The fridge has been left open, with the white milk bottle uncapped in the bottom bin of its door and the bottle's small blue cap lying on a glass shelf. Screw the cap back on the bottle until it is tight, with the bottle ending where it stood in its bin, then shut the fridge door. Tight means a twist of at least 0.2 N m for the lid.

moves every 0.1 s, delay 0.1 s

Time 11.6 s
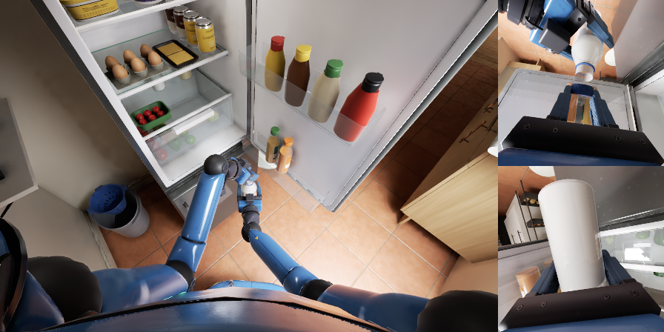C555 R501705367496521598400500495072e545652255 L505676363548578539437500578036e454652266

R500497500
hold
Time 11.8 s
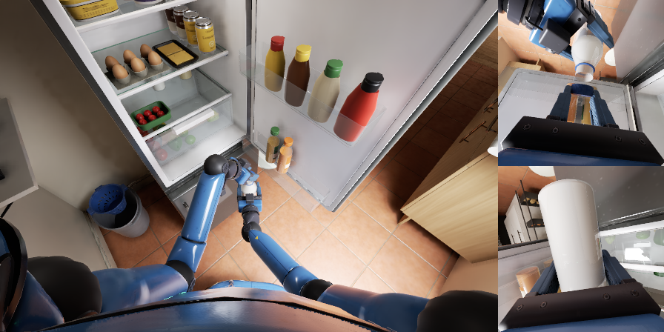C555 R501705367495521598400500495072e545652255 L505676363548578539437500578036e454652266

hold
hold
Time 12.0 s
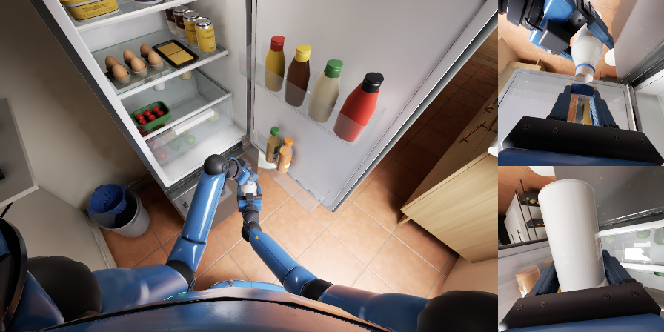C555 R501705367495521598400500495072e545652254 L505676363548578539437500578036e454652266

L500504500
L500508500
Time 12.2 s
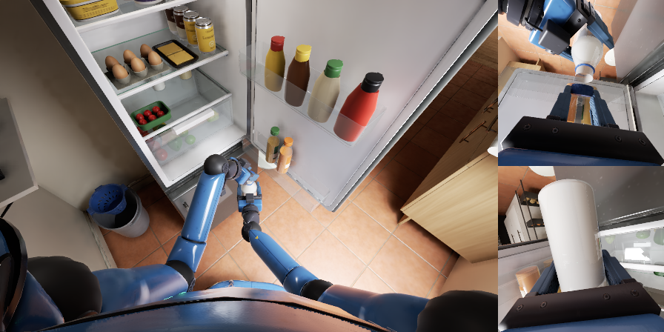C555 R501705367495521598400500495072e545652254 L505676363548578539437500578036e454652266

L500507499
L499504498
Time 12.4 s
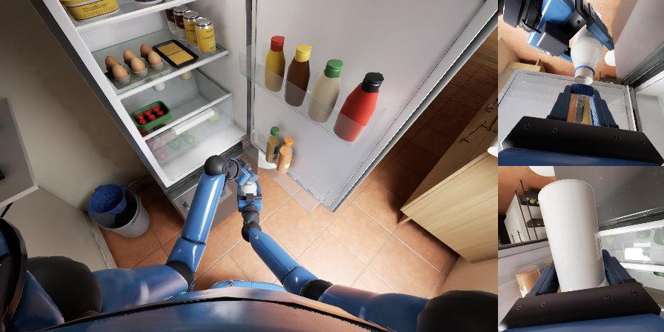C555 R501705367496521598400500495072e545652254 L505678363548578539437500578036e454652266

L497502497
L496501496
